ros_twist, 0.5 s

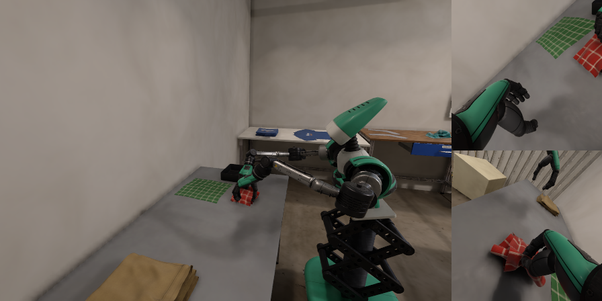R 624 -34 65, 2 16 -99, 12 98 16, 0, tips 15 43 122, 18 57 125, 4 57 125, -13 50 122, -27 53 109. L 584 299 171, 0 0 -100, -99 15 0, 50, tips 15 -14 124, 21 -79 125, 4 -79 125, -13 -79 121, -27 -82 110. Base. Camera 447 1224 681, 23 -93 -29, -97 -24 -1

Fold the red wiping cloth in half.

right_twist: {linear: {x: -0.009, y: -0.070, z: -0.062}, angular: {x: 0.22, y: -0.03, z: 0.00}}
right_gripper: {position: 0.000}
right_thumb: {thumb_x: 0.000, thumb_y: 0.000, thumb_z: 0.000}
right_index: {index_x: 0.000, index_y: 0.000, index_z: 0.000}
right_middle: {middle_x: 0.000, middle_y: 0.000, middle_z: 0.000}
right_ring: {ring_x: 0.000, ring_y: 0.000, ring_z: 0.000}
right_little: {little_x: 0.000, little_y: 0.000, little_z: 0.000}
left_twist: {linear: {x: 0.000, y: 0.000, z: 0.000}, angular: {x: 0.00, y: 0.00, z: 0.00}}
left_gripper: {position: 0.050}
left_thumb: {thumb_x: 0.000, thumb_y: 0.000, thumb_z: 0.000}
left_index: {index_x: 0.000, index_y: 0.000, index_z: 0.000}
left_middle: {middle_x: 0.000, middle_y: 0.000, middle_z: 0.000}
left_ring: {ring_x: 0.000, ring_y: 0.000, ring_z: 0.000}
left_little: {little_x: 0.000, little_y: 0.000, little_z: 0.000}
cmd_vel: {linear: {x: 0.000, y: 0.000}, angular: {z: 0.000}}
